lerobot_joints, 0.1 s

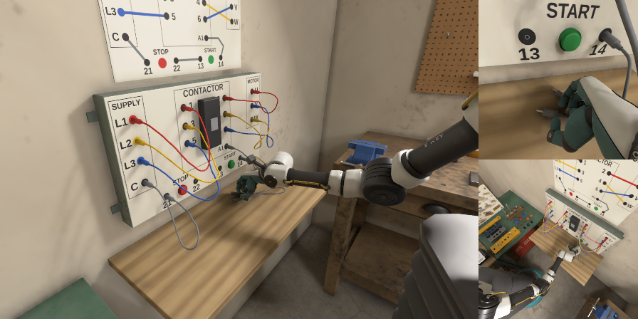R joints 20 28 61 17 -39 58, 565 -507 20, 41 29 -86, 56 -83 0, 11, tips 18 28 107, 17 66 108, 6 43 74, -10 40 66, -21 39 60. Torso joints 448. Base. Camera 348 306 549, 23 -88 -41, -97 -25 -2
{"j1.pos": 20.4, "j2.pos": 28.4, "j3.pos": 61.3, "j4.pos": 16.6, "j5.pos": -39.3, "j6.pos": 57.8, "grip.pos": 12, "thumb_x.pos": 17.5, "thumb_y.pos": 28.1, "thumb_z.pos": 106.7, "index_x.pos": 17.3, "index_y.pos": 65.7, "index_z.pos": 108.0, "middle_x.pos": 6.0, "middle_y.pos": 43.2, "middle_z.pos": 74.4, "ring_x.pos": -9.8, "ring_y.pos": 39.9, "ring_z.pos": 65.9, "little_x.pos": -21.4, "little_y.pos": 38.8, "little_z.pos": 59.6, "t1.pos": 448.0, "forward.pos": 0.0, "left.pos": 0.0, "turn_left.pos": 0.0}

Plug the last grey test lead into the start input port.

{"j1.pos": 22.1, "j2.pos": 26.3, "j3.pos": 56.5, "j4.pos": 14.2, "j5.pos": -36.1, "j6.pos": 57.5, "grip.pos": 11, "thumb_x.pos": 17.5, "thumb_y.pos": 28.0, "thumb_z.pos": 106.8, "index_x.pos": 16.7, "index_y.pos": 65.5, "index_z.pos": 107.9, "middle_x.pos": 5.7, "middle_y.pos": 43.5, "middle_z.pos": 74.2, "ring_x.pos": -9.9, "ring_y.pos": 40.0, "ring_z.pos": 65.7, "little_x.pos": -21.2, "little_y.pos": 38.8, "little_z.pos": 59.6, "t1.pos": 448.0, "forward.pos": 0.2, "left.pos": -0.1, "turn_left.pos": 0.0}
